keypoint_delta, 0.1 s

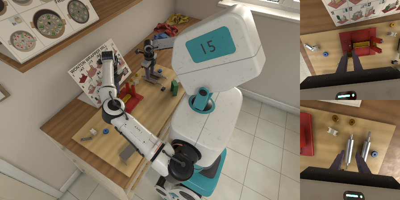R 2 839 940, 5 100 8, 52 -9 85, 47. L -200 750 674, 0 100 -1, 51 1 86, 19. Base. Camera 1773, 0 77 64, 100 0 0

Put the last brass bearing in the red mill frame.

R500500500 L498509502494500496502500510 B500500500
